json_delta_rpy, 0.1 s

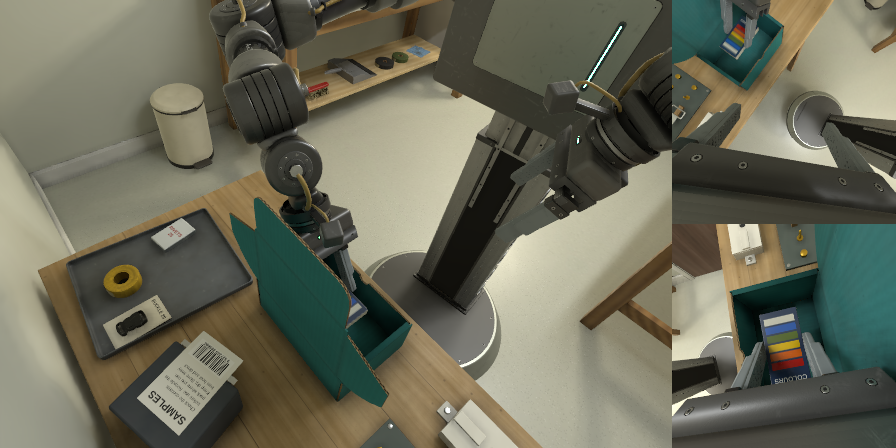R 563 -24 957, 5 52 -85, 99 -11 -1, 49. L 373 107 1122, 14 -39 -91, -96 -29 -2, 110. Base. Camera 815 157 1468, -52 -40 -75, -68 73 8

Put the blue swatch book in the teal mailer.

{"right": {"position": {"x": 0.7, "y": 5.6, "z": -14.5}, "grip": 0.40}}
